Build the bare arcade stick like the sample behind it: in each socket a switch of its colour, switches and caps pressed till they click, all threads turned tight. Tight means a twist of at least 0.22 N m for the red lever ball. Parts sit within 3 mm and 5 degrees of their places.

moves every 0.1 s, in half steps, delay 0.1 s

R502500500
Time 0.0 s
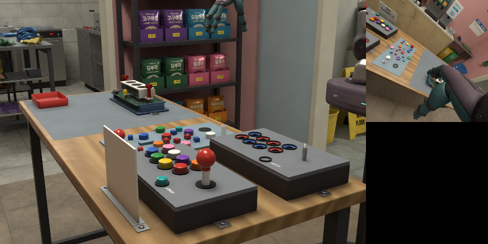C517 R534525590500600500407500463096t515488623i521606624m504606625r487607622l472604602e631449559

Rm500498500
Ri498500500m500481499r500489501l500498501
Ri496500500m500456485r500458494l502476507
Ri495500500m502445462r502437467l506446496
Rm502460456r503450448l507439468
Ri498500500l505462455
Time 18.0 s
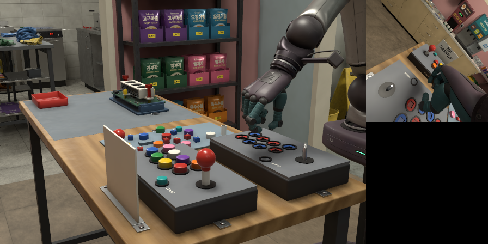C517 R535573461490599504426495432018t516523606i517570607m506543574r490540566l479539559e607489545

R382516562504452513500
R382516562504452513500
R384518562504452515500
R384520562506454515500
R384520562506454513500
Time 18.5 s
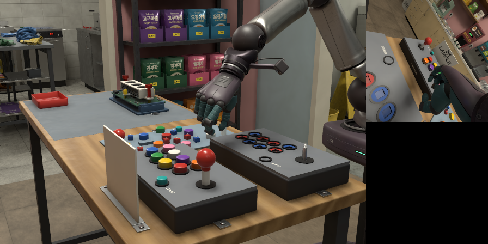C517 R510577473480598503453493412020t516523607i517571608m506544575r490540566l479539560e585501561

R384522562506452513500
R384524562506452513500
R386528560506452513500
R390534559506454513500
R401538552506454513500
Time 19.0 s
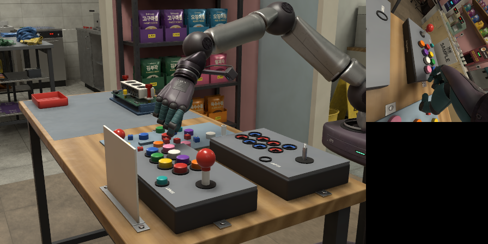C517 R485581485471596499486495401020t516523607i517571608m506544575r490540566l479539560e565524571

R412540548506454513500
R430538538506452513500
R447534531506454513500
R469522520505468509500
hold
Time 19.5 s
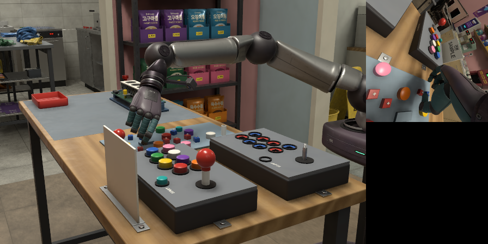C517 R469589493464593492519499402020t516523607i517571608m506544575r490540566l479539560e555542567

hold
R502500500500498502500
hold
hold
hold
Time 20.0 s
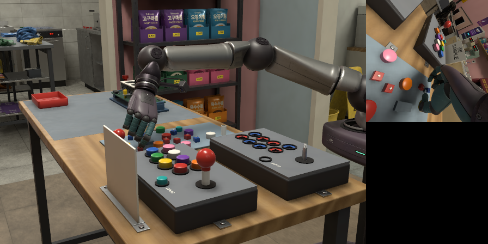C517 R468590494463593491523500403020t516523607i517571608m506544575r490540566l479539560e555543566

hold
R502498500
R502496498
hold
hold
R502498498
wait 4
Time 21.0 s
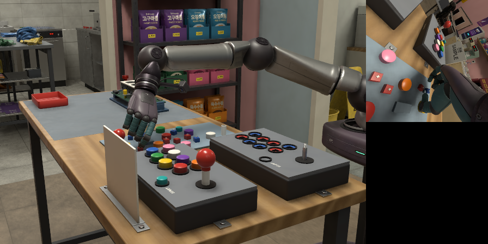C517 R468590494463593491523500403020t516523607i517571608m506544575r490540566l479539560e555543566

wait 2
R502512502500504500500t501511500i501489500
R502524502500508500500t500502499i500498499m500500499l500500499
R504528503t501503500i500496500
R502522500t500502500i500499500
Rt500500499i501495499m500500499r500500499
R502504502t500501500i500495500m500500501r500500501l501500501
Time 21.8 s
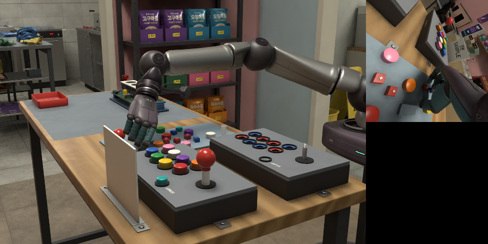C517 R468594494463593492520500402010t517529607i517565608m506544574r490540566l478539559e555543568

Rt500503500i500496500m500500501r500500501
hold
R502498500t500504500
Rt500499500r500500499
R502494500t500502500i500499500
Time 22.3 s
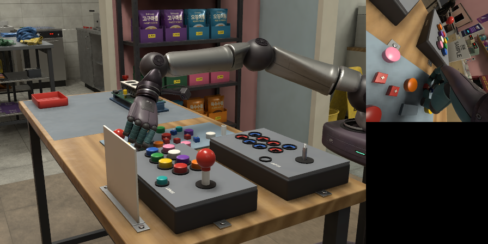C517 R468595494463593492520500402005t517532607i518561608m506544574r490540567l479539560e555543568

R502488500t501500499i501498499m500500499l500500499
R513474496500498500500t501502499i501496499m500500497r500500497l500500497e502494502
R530458488500496500500
R557448480500494500500t500503499m500500497r500500497l500500497
R585444470500490500500m500500497r500500497l500500498
